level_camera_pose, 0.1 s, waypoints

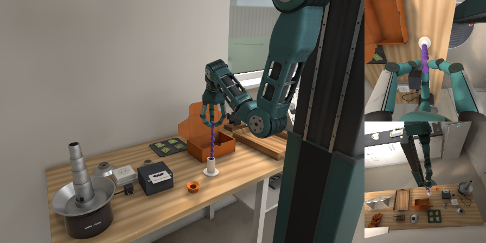R 117 360 914, 0 100 0, 0 0 -100, 17, tips 0 -18 151, 14 8 150, -14 8 150. Base. Camera 1387, -1 36 93, 100 3 0
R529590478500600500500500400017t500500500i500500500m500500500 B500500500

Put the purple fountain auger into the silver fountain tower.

R529590478500600500500500400029t500494503i506504503m494504503
